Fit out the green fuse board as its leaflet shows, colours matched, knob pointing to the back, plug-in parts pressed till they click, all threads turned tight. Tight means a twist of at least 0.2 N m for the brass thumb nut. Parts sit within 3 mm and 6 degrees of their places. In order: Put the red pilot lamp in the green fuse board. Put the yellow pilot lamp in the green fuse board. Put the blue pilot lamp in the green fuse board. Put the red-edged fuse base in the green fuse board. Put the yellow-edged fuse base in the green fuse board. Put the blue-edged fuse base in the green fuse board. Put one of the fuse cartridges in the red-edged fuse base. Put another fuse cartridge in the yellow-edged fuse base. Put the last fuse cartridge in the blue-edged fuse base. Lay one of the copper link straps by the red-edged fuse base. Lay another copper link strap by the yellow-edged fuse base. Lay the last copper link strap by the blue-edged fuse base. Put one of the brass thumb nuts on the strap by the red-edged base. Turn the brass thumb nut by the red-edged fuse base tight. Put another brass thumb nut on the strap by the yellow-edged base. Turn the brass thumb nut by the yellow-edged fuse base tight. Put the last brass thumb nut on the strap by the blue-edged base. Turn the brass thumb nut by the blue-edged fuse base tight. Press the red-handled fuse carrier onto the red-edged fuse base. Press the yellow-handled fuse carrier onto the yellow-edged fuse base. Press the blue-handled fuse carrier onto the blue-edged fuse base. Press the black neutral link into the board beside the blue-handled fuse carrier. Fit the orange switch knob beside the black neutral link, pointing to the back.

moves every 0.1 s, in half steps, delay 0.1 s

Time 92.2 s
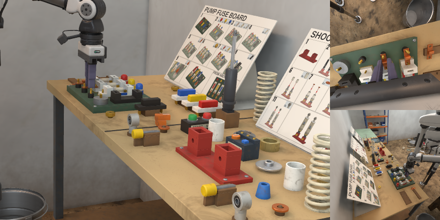C516 R449604653500600500456500590013e363528677

hold
hold
R500504500500500500511
hold
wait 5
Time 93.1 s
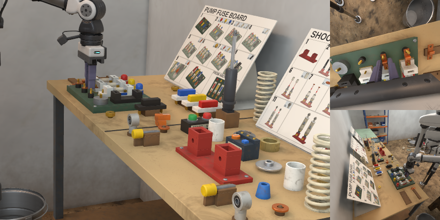C516 R449604653500600500456500590024e363528677

hold
R500488500
R498468502
R493462522500500500503
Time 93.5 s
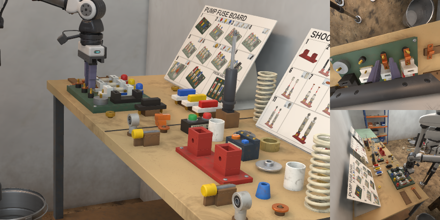C516 R449601654500600500456500590024e362527676

R480472549
R471486574
R465500590
R463512592
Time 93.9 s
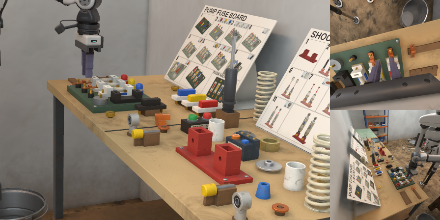C516 R443598668500600500456500590024e353527673

R466518587
R473520572
R479522554502502500500e485524499
R488520531
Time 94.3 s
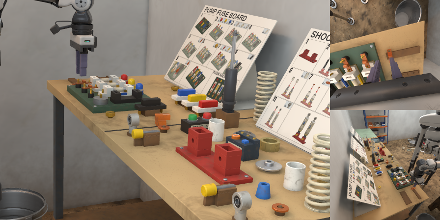C516 R437602684500600500456500590027e347532672

R495516513
hold
hold
hold
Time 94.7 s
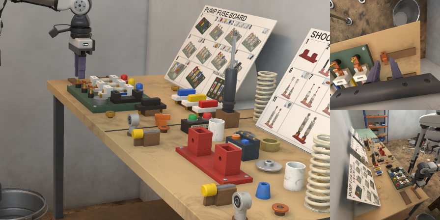C516 R436604685500600501457499590027e347533672

hold
hold
R500502500
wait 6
R500510500
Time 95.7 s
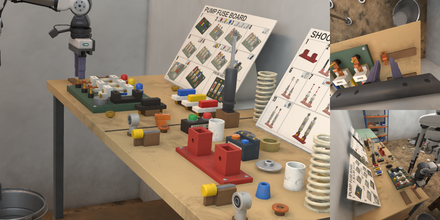C516 R436604685500600501457499590027e347533672

R500522500
R502524500
R500518500500498500473
R500512500
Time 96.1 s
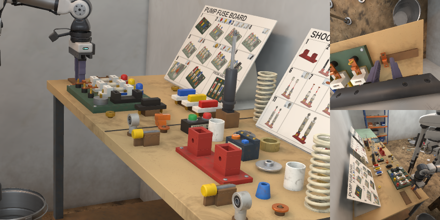C516 R436608685500600501457499590027e347535673

R500508500500500500500
hold
hold
hold
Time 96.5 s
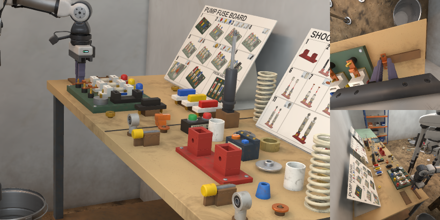C516 R436609685500600501456499590013e347536673

R501482496
R504462491
R511450475
R519448455
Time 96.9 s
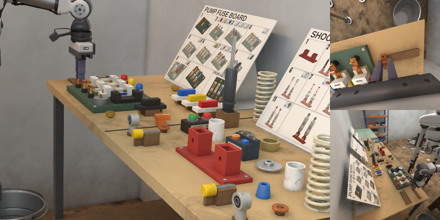C516 R437604684500600501456499590013e348532673

R527454437
R532462423
R534474415
R536486412
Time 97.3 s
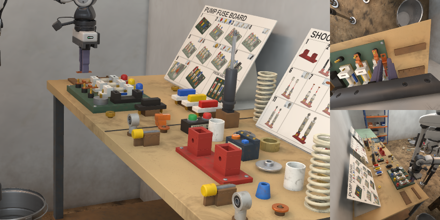C516 R443595669500600501456499590013e354526673

R538494412
R538498412
R535502418
R530506430
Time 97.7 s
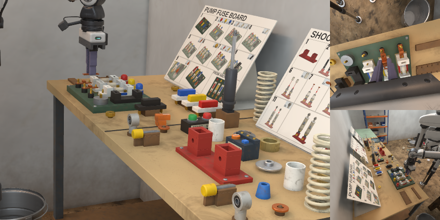C516 R451594650500600501456499590013e366522676

R523512446
R516514462
R508512480
R503508493
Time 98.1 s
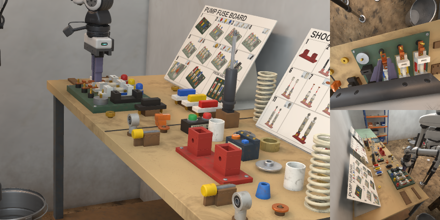C516 R455596640500600501456499590013e374521677

R500504500
hold
hold
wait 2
R502508500
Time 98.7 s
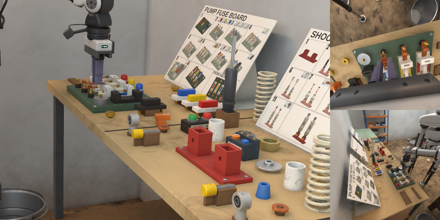C516 R455597639500600500456500590013e374522677

R502514500500498500500
R500514500
R498512500
R500514500
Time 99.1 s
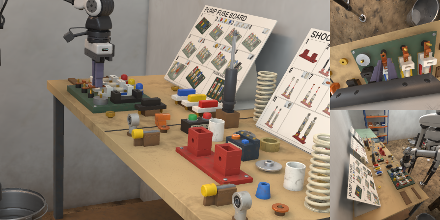C516 R456599639500600500455500590013e375523677

R500516500
R500516500
R500514500
R500512500
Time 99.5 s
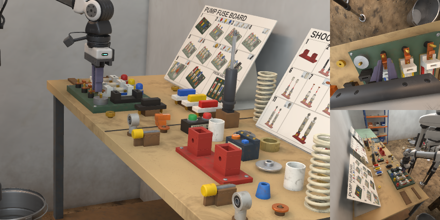C516 R456603639500600500455500589013e376524678

R500508500
R500504500
R500504500
hold
hold
R500504500500500500511
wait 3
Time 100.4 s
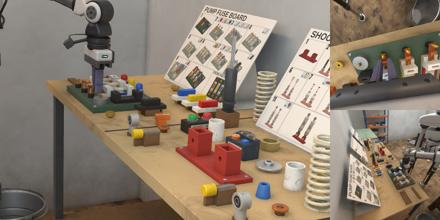C516 R456604639500600500455500589013e376525678

hold
hold
R500490498
R503472495500498500500
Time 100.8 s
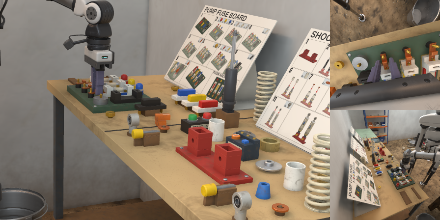C516 R456604639500600500455500589024e376524678

R512464481500486500515e514486497
R526466459500470500500e540506505
R541478436500452500500e575512506
R553490417500438500500e603496496
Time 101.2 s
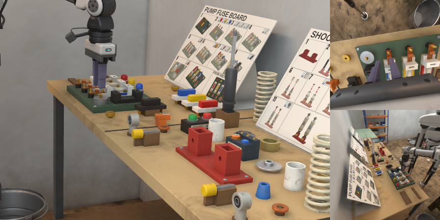C516 R459597633500600500442500581027e385524678

R559500405500432500500e621508490
R560508401500428500500e625508481
R560514401498428500500
R558516403500430500500
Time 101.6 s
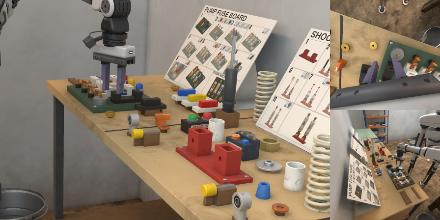C516 R472598613500600500409499542039e411524674

R554516412500434500500
R547518426500442498500
R538518440500458498500
R527516455500474498500
